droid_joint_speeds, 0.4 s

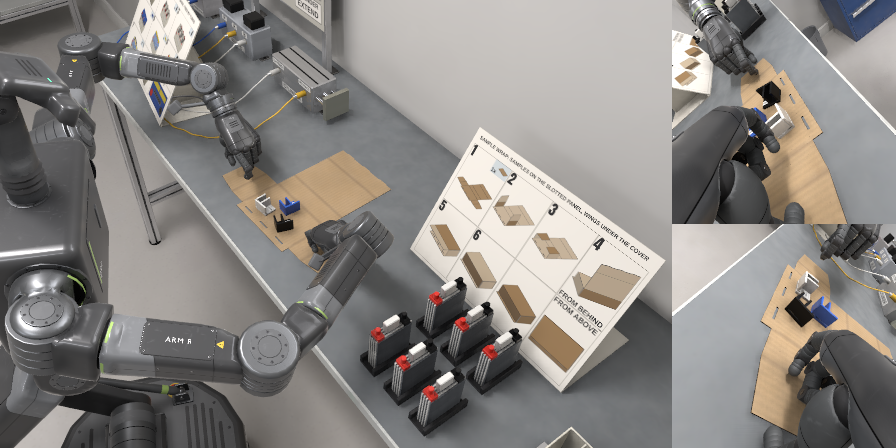R joints 80 17 -78 65 115 -75 -70, 498 20 5, -4 9 -99, -37 92 10, 34, tips 15 13 111, 15 81 112, 6 44 74, -10 40 66, -22 39 59. L joints 25 88 -25 118 118 -56 -49, 361 304 43, 5 -10 -99, -38 92 -11, 34, tips 15 -13 111, 15 -81 112, 6 -43 74, -10 -41 66, -21 -40 59. Torso joints 273. Base. Camera 324 -851 1055, 15 67 -72, 97 -23 0

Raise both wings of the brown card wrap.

[0.00, 0.00, 0.00, 0.00, 0.00, 0.00, 0.00, 0.64, 0.000, 0.000, 0.000, 0.000, 0.000, 0.000, 0.000, 0.000, 0.000, 0.000, 0.000, 0.000, 0.000, 0.000, 0.000, -0.15, 0.03, -0.13, -0.24, 0.15, 0.10, -0.43, 0.64, 0.000, 0.000, 0.000, 0.000, 0.000, 0.000, 0.000, 0.000, 0.000, 0.000, 0.000, 0.000, 0.000, 0.000, 0.000, 0.000, 0.000, 0.000, 0.000]
